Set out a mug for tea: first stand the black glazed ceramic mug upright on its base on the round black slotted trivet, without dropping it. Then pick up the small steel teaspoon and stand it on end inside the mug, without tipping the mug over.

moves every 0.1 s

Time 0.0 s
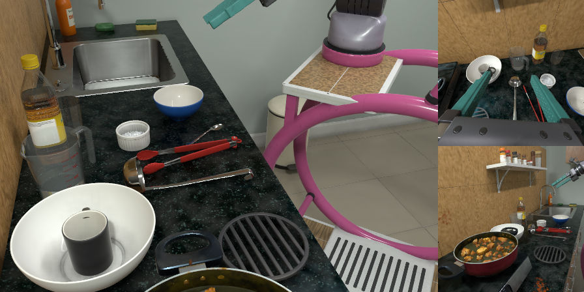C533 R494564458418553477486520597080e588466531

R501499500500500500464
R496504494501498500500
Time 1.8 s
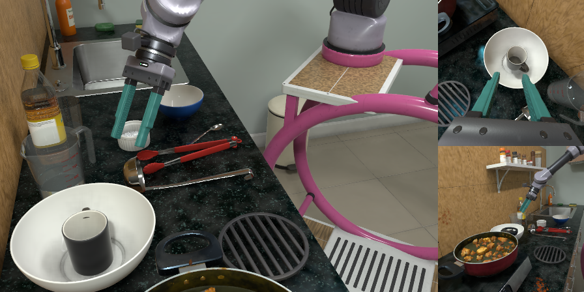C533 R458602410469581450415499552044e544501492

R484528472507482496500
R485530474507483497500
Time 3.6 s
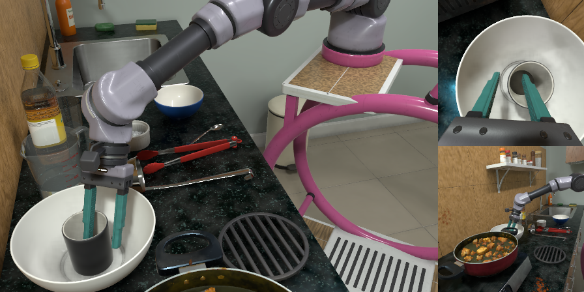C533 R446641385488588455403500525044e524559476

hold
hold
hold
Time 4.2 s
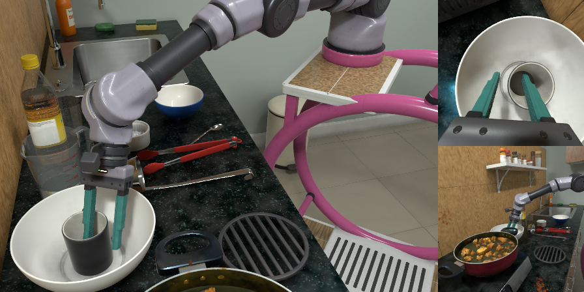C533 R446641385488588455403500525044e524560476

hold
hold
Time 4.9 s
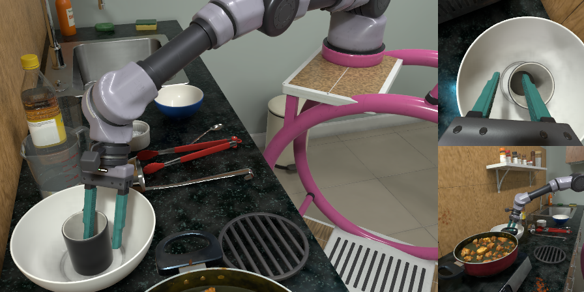C533 R446641385488588455403500525036e524559476

hold
R501499500500500500480
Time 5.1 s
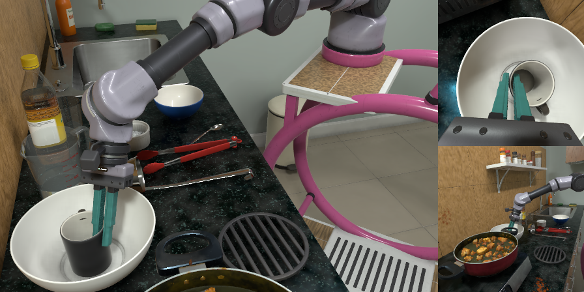C533 R446640385488588455403500525008e524559476

hold
hold
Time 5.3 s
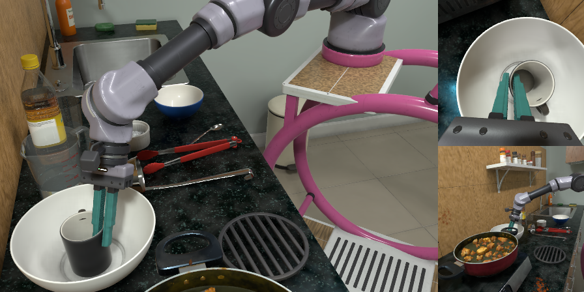C533 R446640384488588455403500525008e524559476

R502498501
R502490501
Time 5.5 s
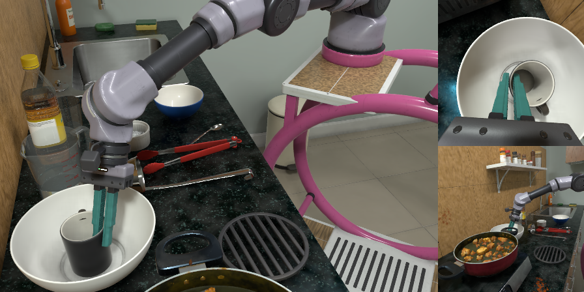C533 R446640385488588455403500525008e524559476

R501479501
R500467500
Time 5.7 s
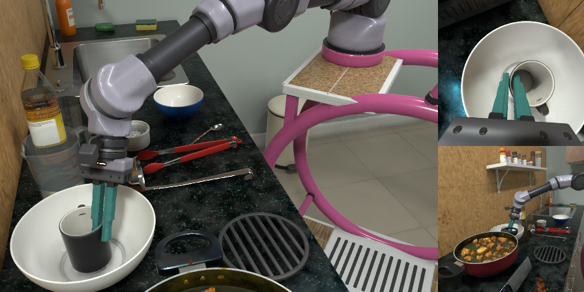C533 R446636385489588455403501525008e524557476

R501459500
R505453501
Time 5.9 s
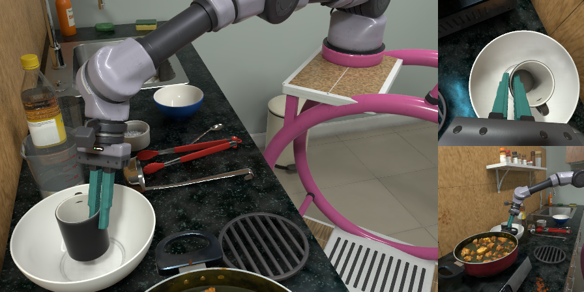C533 R446627385489588455403501525008e525553476

R511449502500499501500
R526457503e520444504
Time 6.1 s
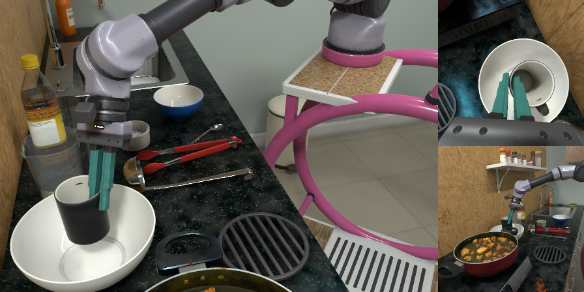C533 R449617385489588454403500525008e527544477

R541469505
R552482506
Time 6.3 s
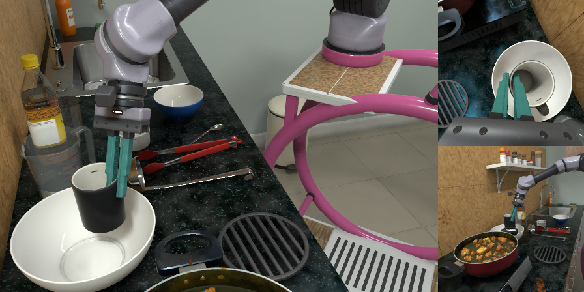C533 R458612386488588454403500525008e533531478

R555491507500499500500
R556497507
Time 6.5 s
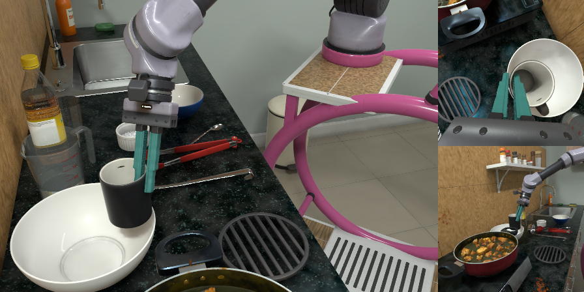C533 R467611386489588454403500524008e540520478

R555498508
R556497507501499501500
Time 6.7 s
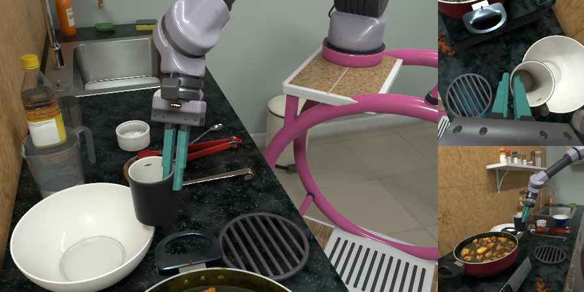C533 R482611388489588454403500524008e547512479

R555497507
R555498507500499500500
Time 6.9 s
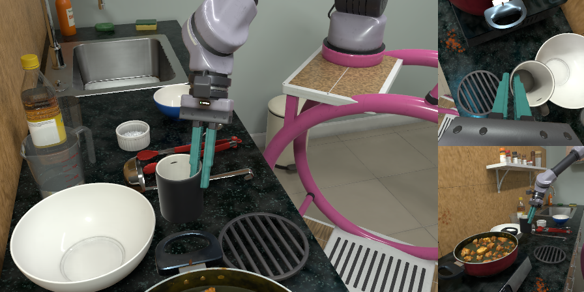C533 R493611389489588454403500523008e554505480

R555501507
R555504507501499500500
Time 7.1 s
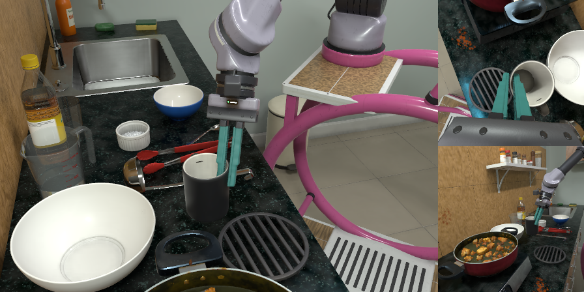C533 R504612391489588454403500523008e559500482

R555508507
R549514506500499500500
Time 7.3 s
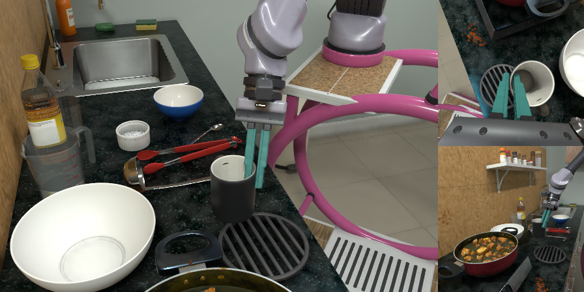C533 R515614392489588454402500522008e565497482

R542520506500499500500
R532525504
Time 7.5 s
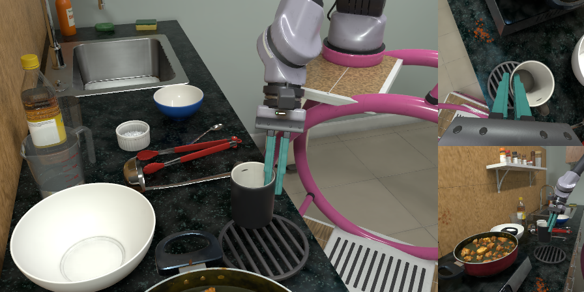C533 R524619393490588454402500521008e567496482

R522526503
R512526503
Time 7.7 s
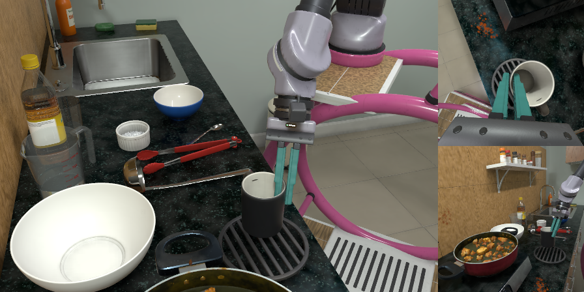C533 R527625393490588454402500521008e567498480

R506520501
R503511501
